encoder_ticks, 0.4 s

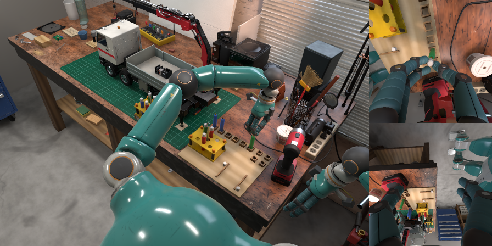R joints 118 100 -62 134 124 -78 -108, 360 -191 989, 4 33 -94, -99 12 0, 110, tips 0 -64 146, 12 63 147, -12 63 147. L joints 137 38 -98 64 -62 90 30, 585 45 942, -7 4 -100, 93 -37 -8, 4, tips 0 12 145, 12 -12 147, -12 -6 146. Torso joints 366. Base. Camera -227 -184 1735, 60 41 -69, 57 -82 0
3390,3184,1344,3572,3459,1159,815,110,0,-64,146,12,63,147,-12,63,147,3609,2482,928,2778,1347,3070,2384,4,0,12,145,12,-12,147,-12,-6,146,366,0,0,2048

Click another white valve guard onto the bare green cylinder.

3390,3184,1344,3572,3459,1159,814,110,0,-64,146,12,63,147,-12,63,147,3600,2483,926,2787,1342,3058,2388,0,0,9,144,12,-7,145,-12,-7,146,366,0,0,2048
